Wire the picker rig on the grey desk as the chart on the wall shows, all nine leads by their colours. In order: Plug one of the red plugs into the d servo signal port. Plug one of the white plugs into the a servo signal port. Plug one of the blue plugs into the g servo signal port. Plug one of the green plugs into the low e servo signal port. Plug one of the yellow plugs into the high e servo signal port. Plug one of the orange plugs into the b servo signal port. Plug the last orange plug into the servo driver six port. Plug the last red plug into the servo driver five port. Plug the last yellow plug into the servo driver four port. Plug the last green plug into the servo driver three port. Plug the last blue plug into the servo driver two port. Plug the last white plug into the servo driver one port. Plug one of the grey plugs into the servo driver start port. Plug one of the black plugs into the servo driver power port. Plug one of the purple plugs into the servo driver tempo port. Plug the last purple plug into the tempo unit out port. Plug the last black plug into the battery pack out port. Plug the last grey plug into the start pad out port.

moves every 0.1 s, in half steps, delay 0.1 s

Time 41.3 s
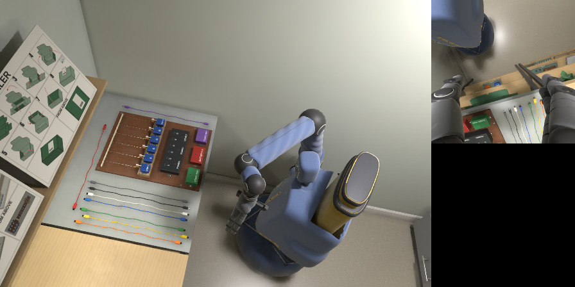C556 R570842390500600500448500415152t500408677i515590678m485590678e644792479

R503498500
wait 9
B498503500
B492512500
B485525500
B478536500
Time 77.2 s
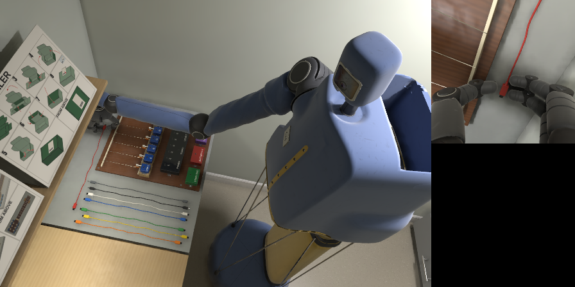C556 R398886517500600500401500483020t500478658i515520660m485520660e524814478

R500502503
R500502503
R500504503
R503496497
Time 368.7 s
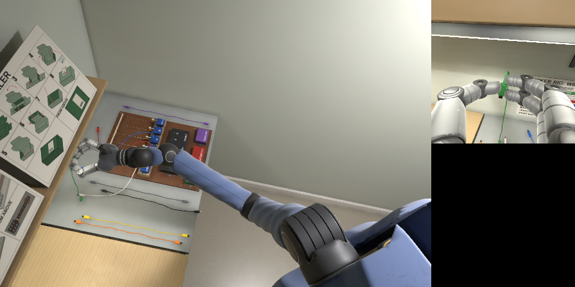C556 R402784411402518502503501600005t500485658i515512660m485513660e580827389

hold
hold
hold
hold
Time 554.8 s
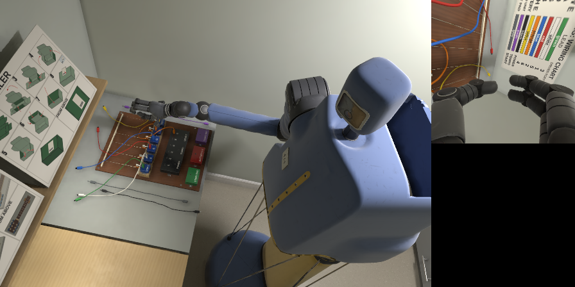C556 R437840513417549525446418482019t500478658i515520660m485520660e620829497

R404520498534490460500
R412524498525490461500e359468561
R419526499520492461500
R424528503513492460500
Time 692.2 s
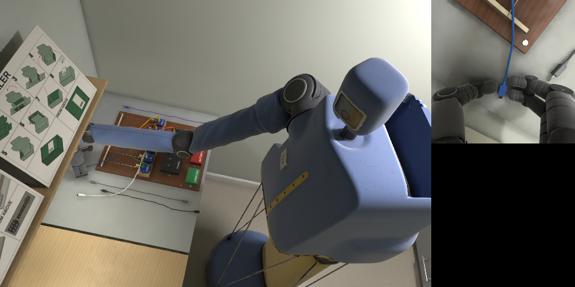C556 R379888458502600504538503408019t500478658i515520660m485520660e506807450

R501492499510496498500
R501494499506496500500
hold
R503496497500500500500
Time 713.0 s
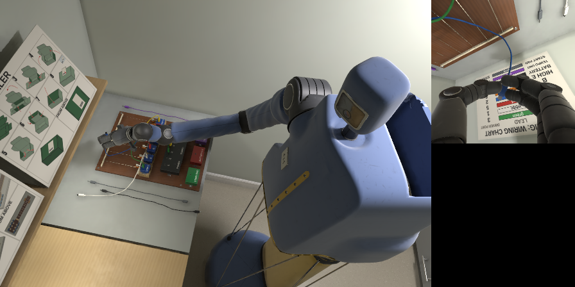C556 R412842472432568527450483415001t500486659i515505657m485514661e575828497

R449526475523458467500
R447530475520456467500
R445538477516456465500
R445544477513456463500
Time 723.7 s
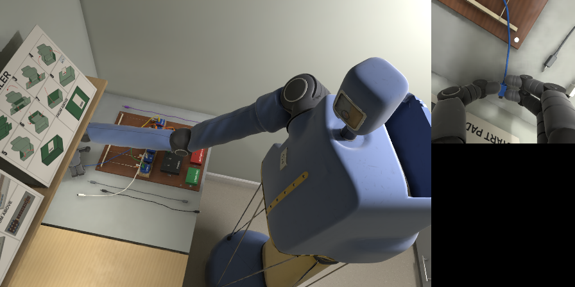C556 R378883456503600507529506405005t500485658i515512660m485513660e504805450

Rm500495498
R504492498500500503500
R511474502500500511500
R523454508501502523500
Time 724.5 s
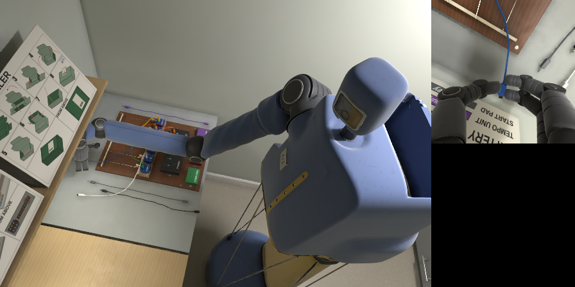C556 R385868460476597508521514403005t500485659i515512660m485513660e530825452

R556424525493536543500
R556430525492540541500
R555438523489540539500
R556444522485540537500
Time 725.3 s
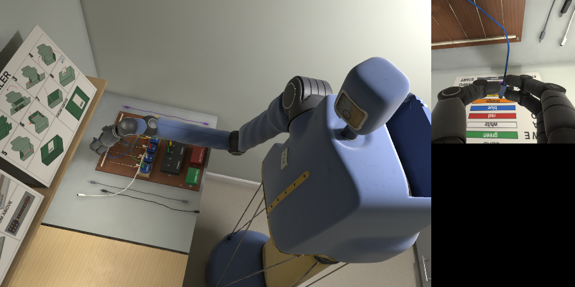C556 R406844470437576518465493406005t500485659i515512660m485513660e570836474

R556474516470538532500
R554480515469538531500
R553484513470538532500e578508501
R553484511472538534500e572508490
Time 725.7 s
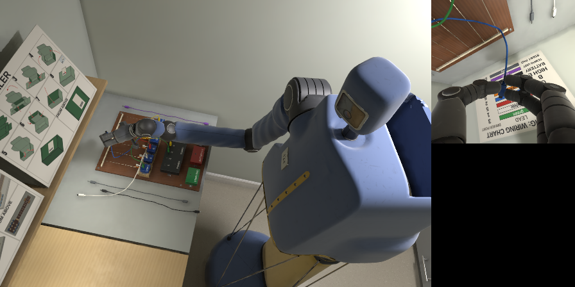C556 R419838474425563521445460427005t500485659i515511660m485513660e592838478

R553486508472538534500
R553488508472538534500
R554492506472538534500
R554492504469538534500
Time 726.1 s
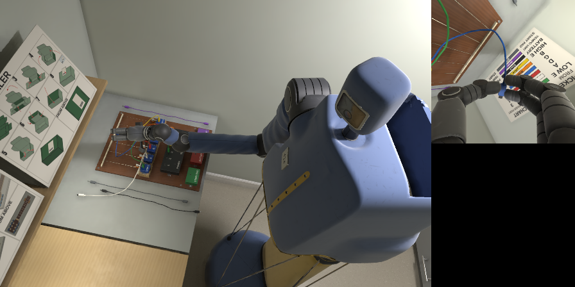C556 R429835476419550529442433454005t500485659i515511660m485513660e606841469

R555492502466536534500
R557492503465532533500
R558494502460528531500
R559496500457524531500
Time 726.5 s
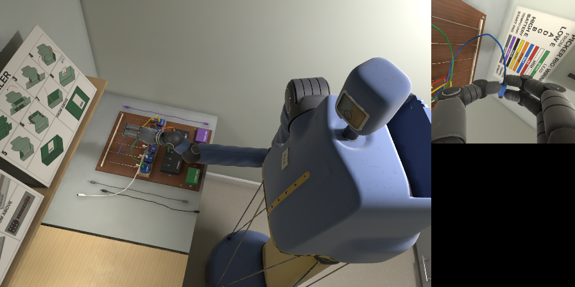C556 R441834477416540537453413488005t500485659i515511660m485513660e620843454

R562498498454520529500
R564498496453516527500e583484490
R565500495452514526500
R566504493452512526500
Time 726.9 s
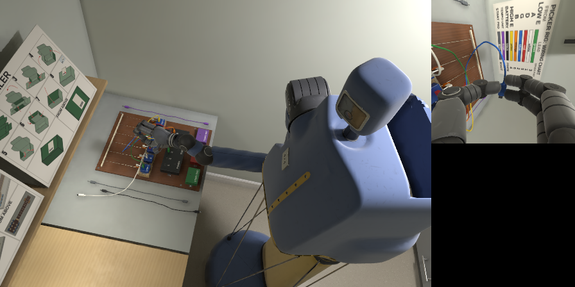C556 R454833477414535536473407525005t500485659i515511660m485513660e637840449

R570508492450510525500
R575510490450510525500
R580516490452510526500
R582524488452510526500
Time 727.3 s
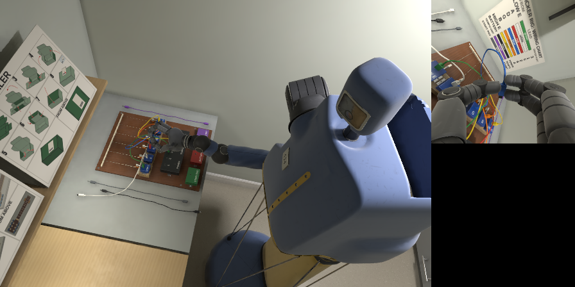C556 R469836475410532531492420559005t500485659i515511660m485513660e658833447

R582534488450508527500
R579546486452508529500
R569568487453506530500e576456491
R553586489453504530500e552468491
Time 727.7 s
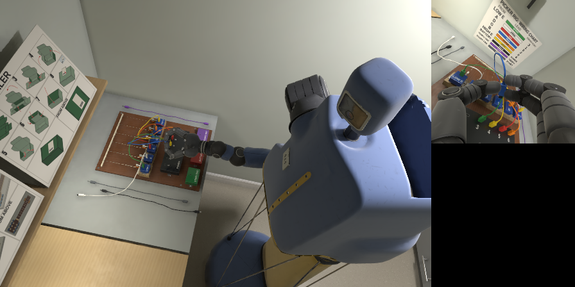C556 R485844473407524526510447584005t500485659i515511660m485513660e678823444

R528596496460502526500e517490494
R500594500470502521500e486510495
R479574502479500516500e466522501
R470550503488498510500
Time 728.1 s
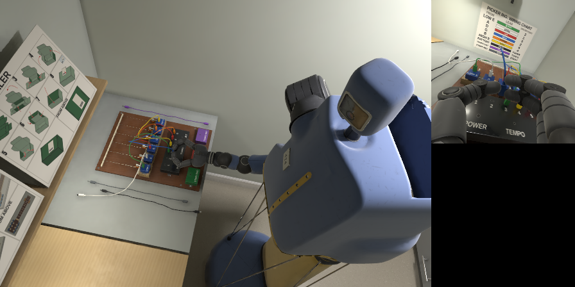C556 R489863472404513523519474595005t500485659i515511660m485513660e677823442

R473528502493498505500
R482514499
R490502499
hold
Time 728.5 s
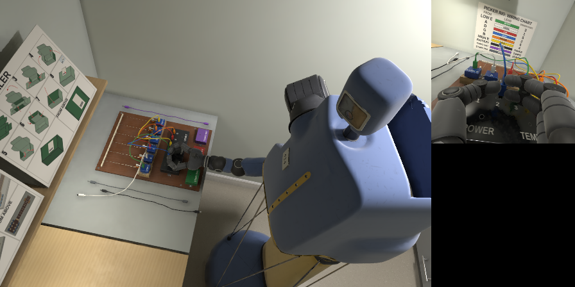C556 R485869473403511522519479596005t500485659i515511660m485513660e672826443

hold
hold
hold
R500500497500502500500
R499500499
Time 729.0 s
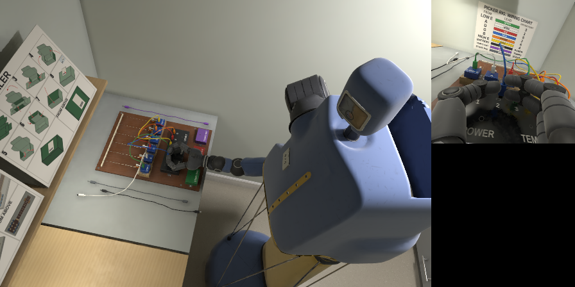C556 R484869473403511522519479596005t500485659i515511660m485513660e672826443

R499500499
R499500499
hold
hold
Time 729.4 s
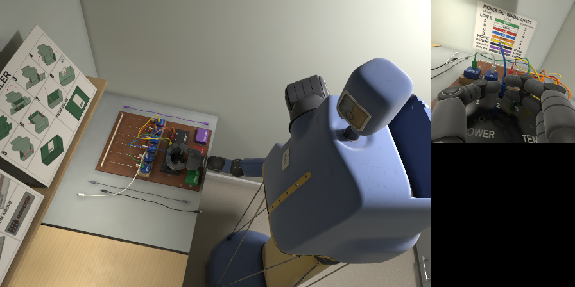C556 R484869473403511522520479596005t500485659i515511660m485513660e672826442

R497502497497502500500
R494506497
R494506497499502501500
R494506497
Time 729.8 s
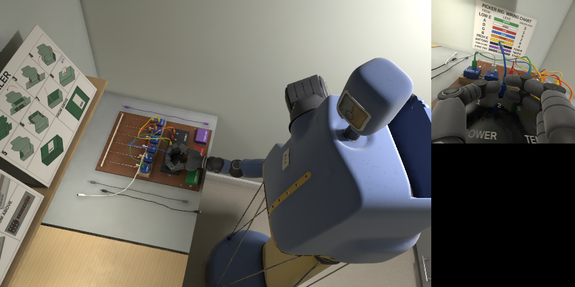C556 R483871473403511523521480596005t500485659i515511660m485513660e671827441

R496506499
hold
R499500499
R500500497
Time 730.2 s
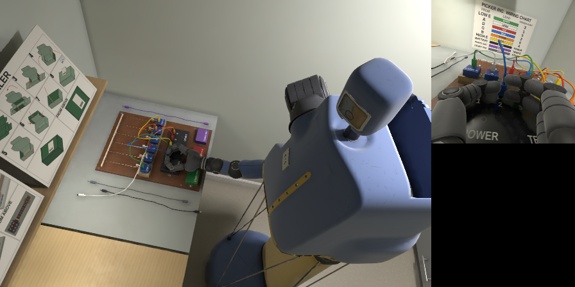C556 R483872473403511523521480596005t500485659i515511660m485513660e670828441

R500500497
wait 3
Rt500507496i500495497m500494497
hold
R499500499
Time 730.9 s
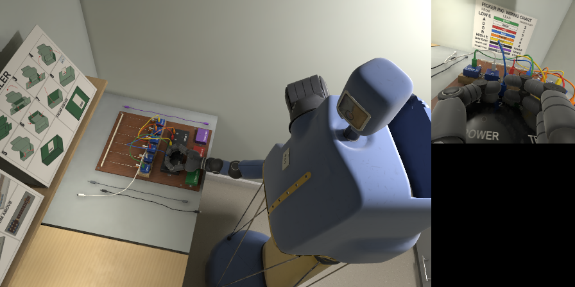C556 R483872473403511523521480596005t500485659i515511660m485513660e670828441

R499502499499498499500
R499502499497500500500
R500502500497502500500
R501502499497500500500
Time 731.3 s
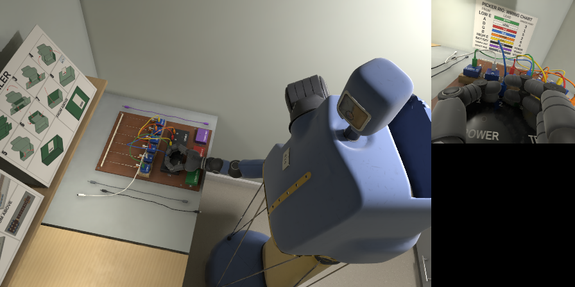C556 R482872473403511523521482596005t500485658i515511660m485513660e670828440

R501502499497496500500
R500502500499498501500
R499504499499502501500
hold
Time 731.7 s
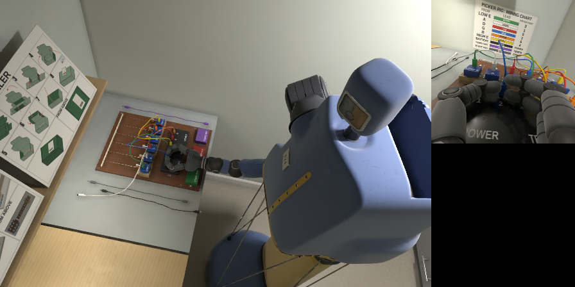C556 R483872473403511522520483596005t500485658i515511660m485513660e670828441

hold
hold
R500500500
R501498499500504500500
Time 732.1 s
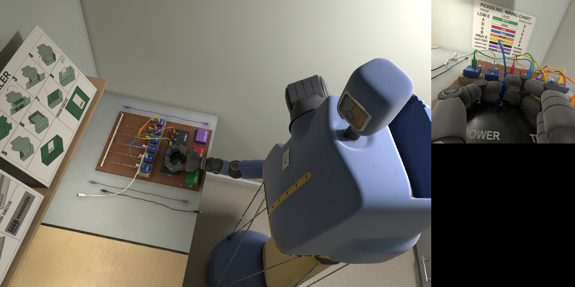C556 R482872473403511523521484596005t500485658i515511660m485513660e670828440

R500498497500510500500
R500498497500512500500
R500498497500510500500e492504485
Re495502509
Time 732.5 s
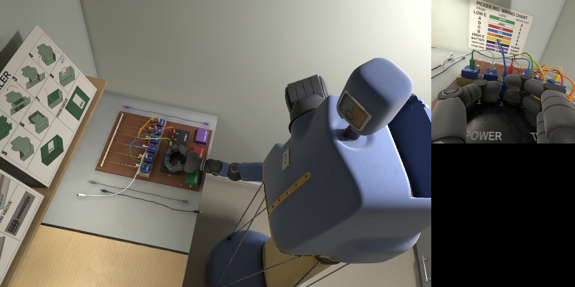C556 R483872473405511529527484595005t500485658i515511660m485513661e668829435

R499502499500500500500
R500502500500498500500
hold
R501504499500502500500
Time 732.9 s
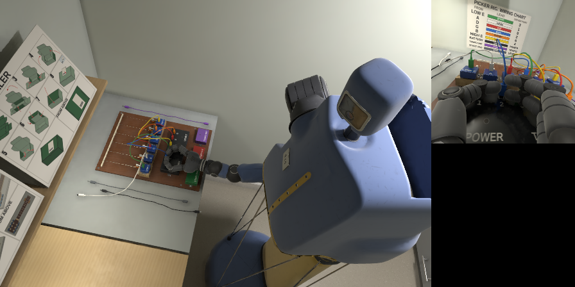C556 R482872473405511529527484595005t500485658i515512660m485513660e669828437

hold
hold
hold
R500504500t500510495i500492496m500491496
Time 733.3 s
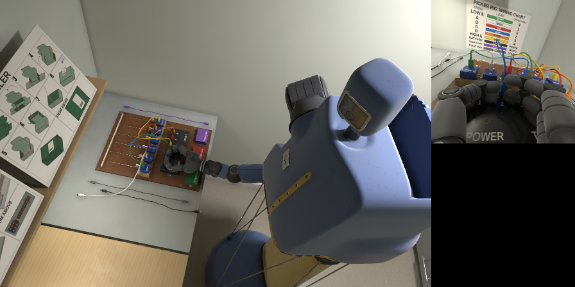C556 R483872473405511530528484595005t500485658i515512660m485513660e668829436

Rt500511494i500491495m500490495
R500506500499498499500
R500508500499496499500
R501508499500500500500
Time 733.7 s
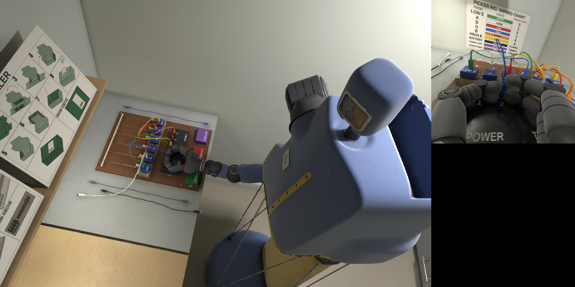C556 R482872473405511529527485595005t500485658i515512660m485513660e668828437

R501510499500506500500
R501510499500502500500
R500510500499496499500
R500512500499498499500
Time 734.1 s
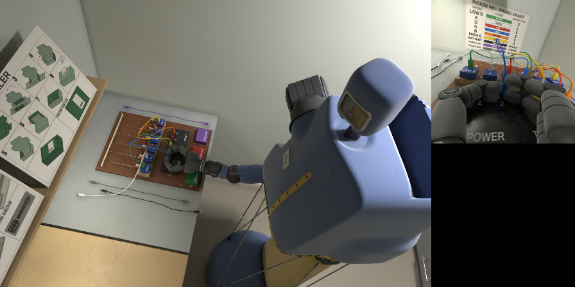C556 R482872473405511530528485595004t500486658i515511660m485514661e668829437

R501512501500504500500
R501512499500502500500
hold
R501510501500498500500
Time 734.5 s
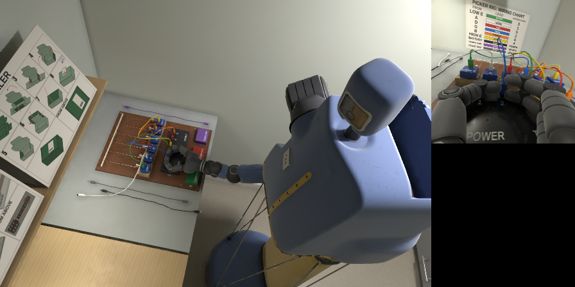C556 R482873473405511530528486595004t500485659i515511660m485514660e668829436

R501510501
hold
hold
hold
R500510500499498499500
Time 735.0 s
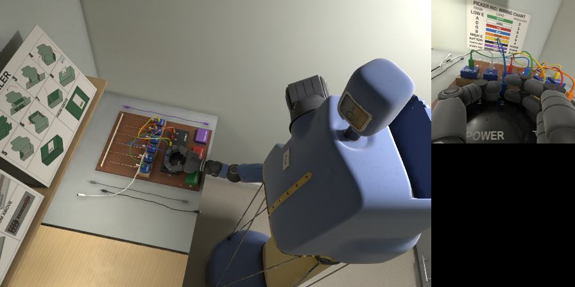C556 R482873473405511529528486595004t500485659i515511661m485513660e668829437

R501510501497496500500
R501508501496494502500
R501506501496494502500
R500506500497500500500
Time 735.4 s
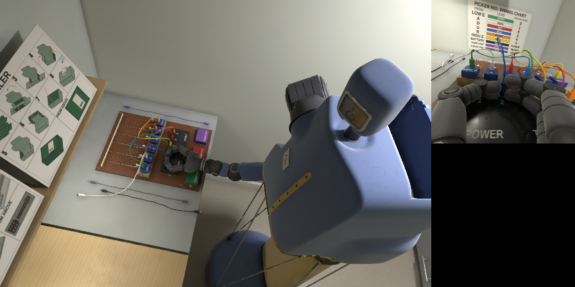C556 R483873473404511526524489596004t500485659i515511660m485513660e669828440

R500506500497504500500
R500506500497500500500
R499506501497496500500
R499506501497498500500
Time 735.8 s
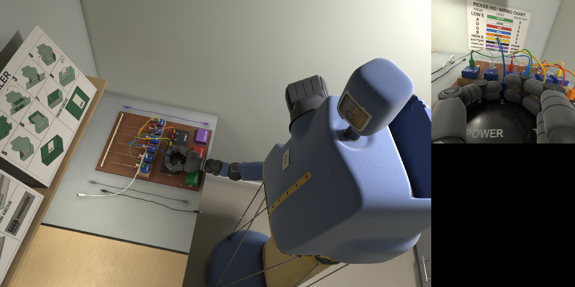C556 R483874473404512525524492597004t500485659i515511660m485513660e669828440

R500506500497502500500
hold
hold
R499504499503496500500
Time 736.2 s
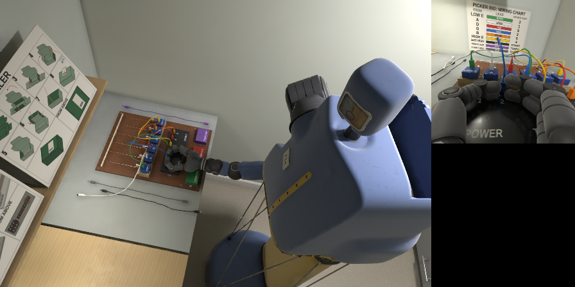C556 R483874473404512526525493597004t500485659i515511660m485513660e669828439

R499502499506494500500
R500502497506490500500
R500500497506488500500
R498500496503490500500
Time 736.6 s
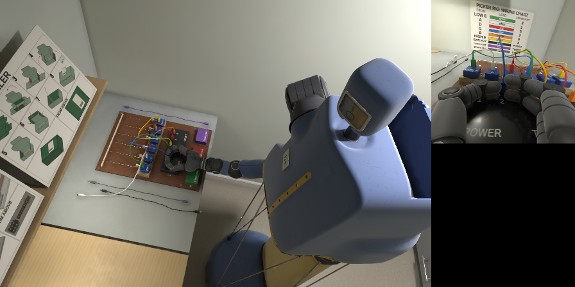C556 R483874473403512521520490598004t500485659i515511660m485513660e670827445

R497500497501492499500
R497500497500500500500
R497502497500508500500e493506478
R497502497500504500500e495502493
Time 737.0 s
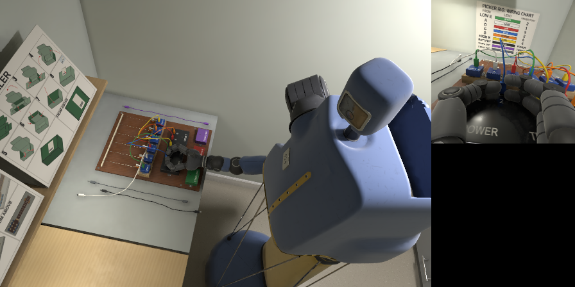C556 R483874473403512519518489598004t500485659i515511660m485513660e670827445

R499502499499496501500e501498523
Re501498517
R500502500497500500500
R499502499
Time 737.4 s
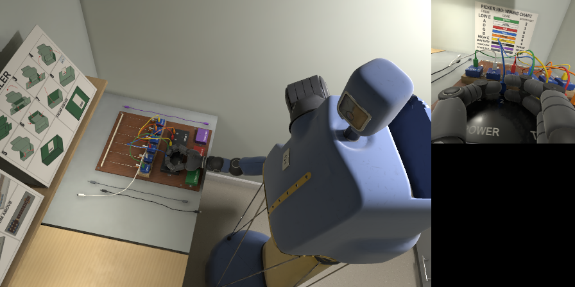C556 R483874473402511519517490598004t500485659i515511660m485513660e670827447

R499502499500502500500
hold
hold
hold
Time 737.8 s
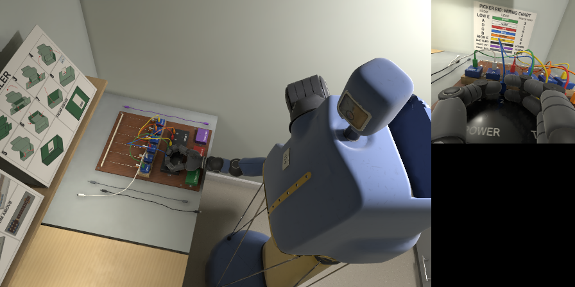C556 R483874473403512520519491598004t500485659i515511660m485514660e670827446

hold
R500500497500502500500
R498500496500504500500
R500500494
R500500494500502500500
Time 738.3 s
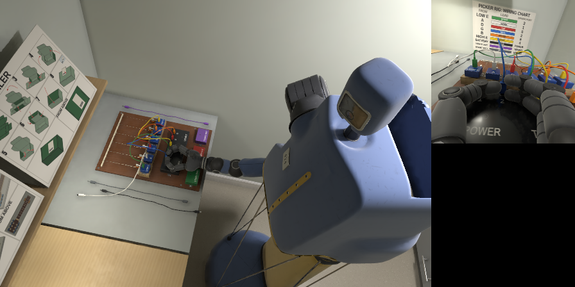C556 R483874473403512522520491597004t500486659i515511660m485514660e670827444

hold
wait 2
R498502496
hold
hold
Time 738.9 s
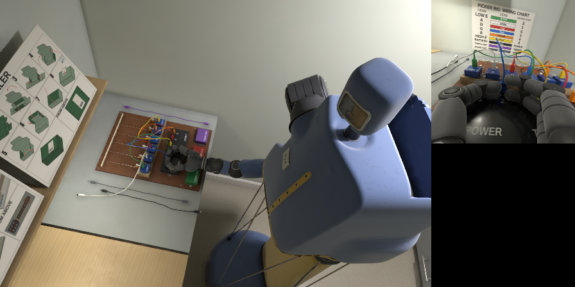C556 R483874473403512522521490597004t500486659i515511660m485514661e670827443

R500498497500500500500i500493496
R499494499503500500500t500509494i500494497m500491496
R500488497506500500500
R503480497510500498500t500508495i500495497
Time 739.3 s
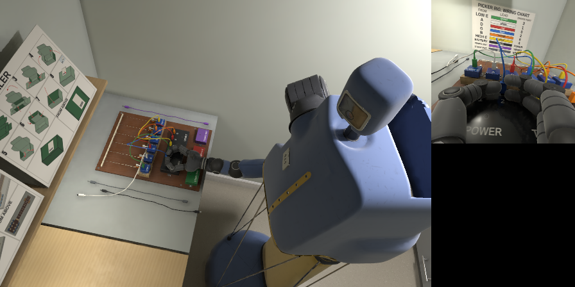C556 R483873473403512522521488597004t500486659i515511660m485514661e670827443

R510476498514498497500
R518472498517496496500m500492496
R528468496514496497500
R531458496513498495500t500507495
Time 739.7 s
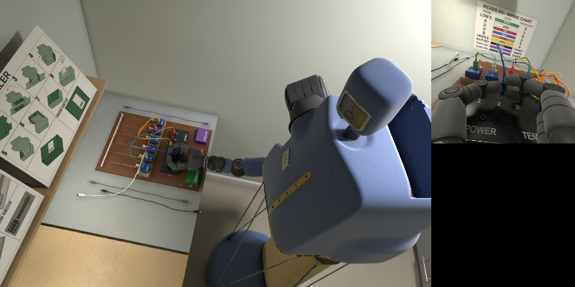C556 R487867472403512522519478596004t500486659i515511660m485514661e675824445

R527438495517500488500
R513418495523500483500
R489406498534500477500t500507496i500496498e502496521
R462404503543498474500e470516527
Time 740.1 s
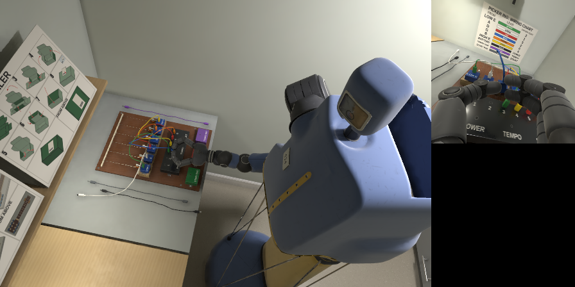C556 R489852472405520524515459590004t500486658i515511660m485514661e680821448

R438418508547494473500e439536525
R425438510550492473500e416546523
R418456509550492473500
R420466507550490473500
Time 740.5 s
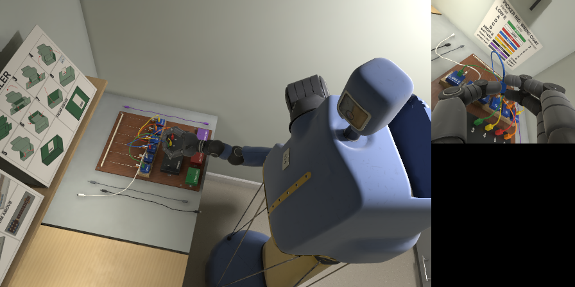C556 R475838475409529528499429570004t500486658i515511661m485514661e664829452

R421474506550490475500
R424480506551490477500
R431486504551490477500
R435488503550490475500
